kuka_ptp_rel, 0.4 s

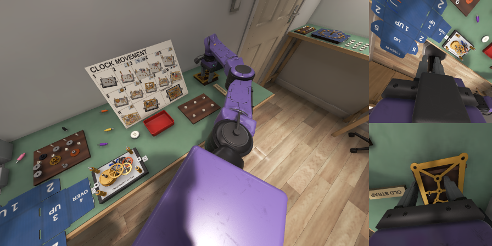R joints 97 86 82 43 56 109 -143, 346 -783 29, 0 0 -100, 91 -42 0, 66. L joints 157 36 58 99 2 -121 92, 406 156 316, 0 1 -100, 0 -100 -1, 18. Torso joints 671. Base. Head -59 54. Camera 88 -63 528, 30 -50 -81, -86 -52 0

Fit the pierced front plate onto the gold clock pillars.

R: PTP_REL {A1 -0.08, A2 -0.21, A3 -0.10, A4 -0.39, A5 0.18, A6 -0.08, A7 -0.12}
R: GRIP(45.8)
